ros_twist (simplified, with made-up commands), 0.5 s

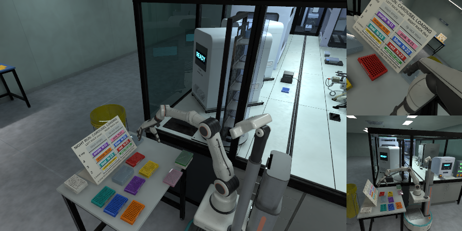R 717 -136 88, -2 2 -100, 97 26 -2, 136, tips 21 -14 176, 33 145 178, 9 147 178, -14 57 94, -30 56 85. Base. Camera -73 867 1094, 42 -74 -53, -87 -49 -1

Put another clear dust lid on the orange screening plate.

twist: {linear: {x: 0.231, y: -0.033, z: -0.013}, angular: {x: -0.01, y: -0.01, z: -0.44}}
gripper: {position: 0.136}
thumb: {thumb_x: 0.000, thumb_y: 0.000, thumb_z: 0.000}
index: {index_x: 0.000, index_y: 0.000, index_z: 0.000}
middle: {middle_x: 0.000, middle_y: 0.000, middle_z: 0.000}
ring: {ring_x: 0.000, ring_y: 0.000, ring_z: 0.000}
little: {little_x: 0.000, little_y: 0.000, little_z: 0.000}
cmd_vel: {linear: {x: 0.000, y: 0.000}, angular: {z: 0.000}}
